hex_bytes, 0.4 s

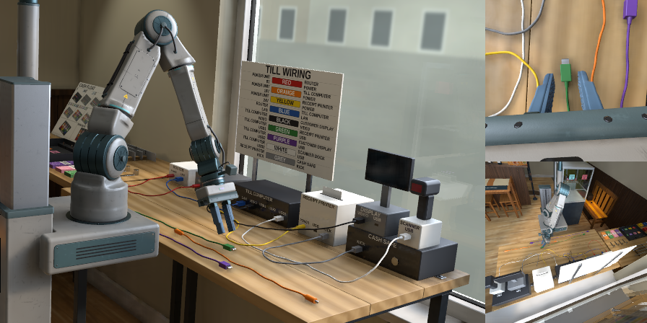R -6 533 1749, 33 89 -31, -69 0 -73, 30. Base. Camera 1410, 1 19 98, 100 -7 0

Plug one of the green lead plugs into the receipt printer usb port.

7F7813801800800800BA7800800800
